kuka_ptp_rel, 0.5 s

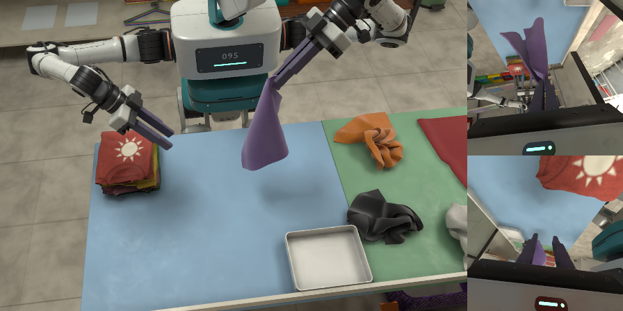R joints 123 76 -97 113 -48 74 -45, 403 -204 200, 17 65 -74, -98 12 -13, 39. L joints 123 42 -69 83 -53 85 -21, 444 80 421, 25 -72 -65, 97 21 15, 4. Torso joints 210. Base. Camera 1165 -114 1115, -60 7 -80, 13 99 -1

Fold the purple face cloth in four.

R: PTP_REL {A1 -2.53, A2 1.14, A3 -0.04, A4 -1.72, A5 4.01, A6 -2.20, A7 -4.15}
R: GRIP(43.0)
L: PTP_REL {A1 5.39, A2 2.00, A3 -4.91, A4 6.99, A5 -6.48, A6 -4.78, A7 15.34}
L: GRIP(6.2)
